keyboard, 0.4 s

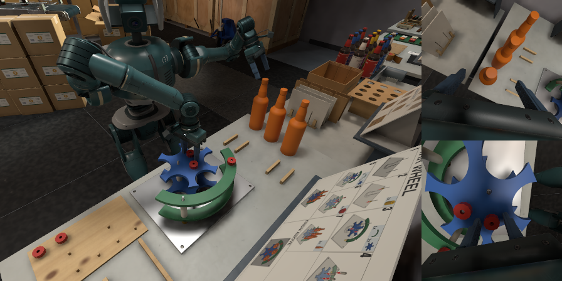R -55 578 593, 0 100 0, -80 0 61, 48. L 252 421 983, 45 85 -27, -51 0 -86, 110. Base. Camera 724, 2 65 76, 100 -3 0

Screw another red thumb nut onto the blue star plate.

R> a4 r26 s3 q5
